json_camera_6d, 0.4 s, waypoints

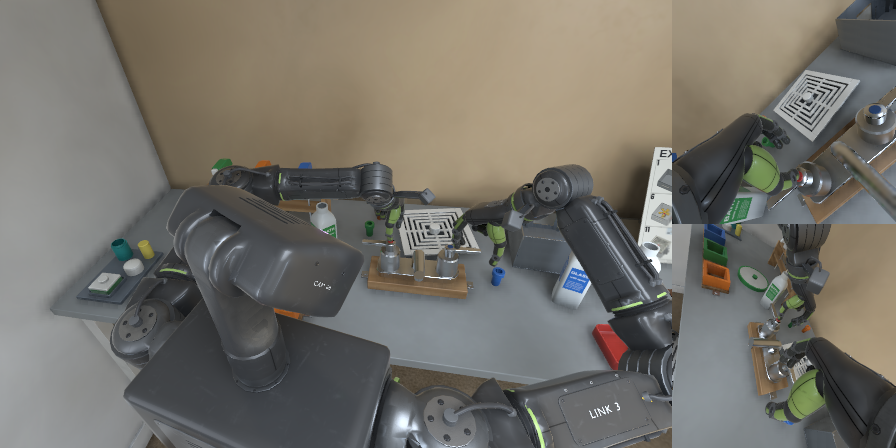R 293 55 740, 6 79 61, -63 -44 64, 64, tips 15 7 124, 24 86 126, 6 86 126, -10 41 66, -22 39 60. L 144 15 902, 6 79 60, -36 58 -73, 40, tips 16 -20 124, 23 -75 126, 6 -75 125, -10 -40 66, -22 -39 59. Base. Camera 716, -5 -79 -61
{"right": {"position": [0.293, 0.055, 0.740], "rotation": [-0.772, 0.423, -0.474, -0.632, -0.439, 0.638], "gripper": 0.064, "thumb": [0.015, 0.007, 0.124], "index": [0.024, 0.086, 0.126], "middle": [0.006, 0.086, 0.126], "ring": [-0.010, 0.041, 0.066], "little": [-0.022, 0.039, 0.060]}, "left": {"position": [0.144, 0.015, 0.902], "rotation": [0.930, 0.173, -0.324, -0.362, 0.582, -0.729], "gripper": 0.040, "thumb": [0.016, -0.020, 0.124], "index": [0.023, -0.075, 0.126], "middle": [0.006, -0.075, 0.125], "ring": [-0.010, -0.040, 0.066], "little": [-0.022, -0.039, 0.059]}, "base": [0.000, 0.000, 0.000]}

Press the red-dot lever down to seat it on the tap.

{"right": {"position": [0.294, 0.055, 0.742], "rotation": [-0.772, 0.422, -0.475, -0.632, -0.439, 0.639], "gripper": 0.064, "thumb": [0.015, 0.007, 0.124], "index": [0.024, 0.087, 0.125], "middle": [0.006, 0.086, 0.126], "ring": [-0.010, 0.041, 0.065], "little": [-0.021, 0.039, 0.060]}, "left": {"position": [0.142, -0.001, 0.887], "rotation": [0.931, 0.183, -0.316, -0.361, 0.590, -0.722], "gripper": 0.065, "thumb": [0.014, -0.003, 0.124], "index": [0.023, -0.087, 0.125], "middle": [0.006, -0.088, 0.125], "ring": [-0.010, -0.040, 0.066], "little": [-0.021, -0.039, 0.059]}, "base": [0.000, 0.000, 0.000]}
